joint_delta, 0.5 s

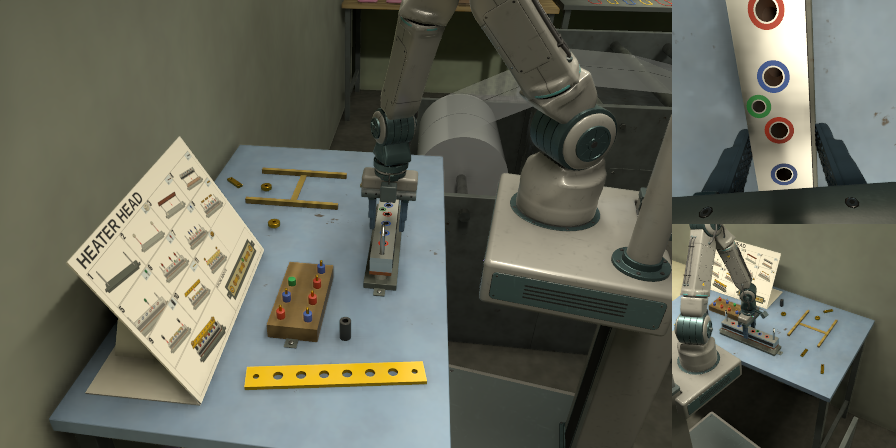R joints -34 33 -32 140 59 20 29, 382 27 57, 1 0 -100, -99 -17 -1, 51. Torso joints 550. Base. Camera 162 1023 702, 27 -80 -54, -95 -32 -1

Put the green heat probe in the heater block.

R419460411499408550589499
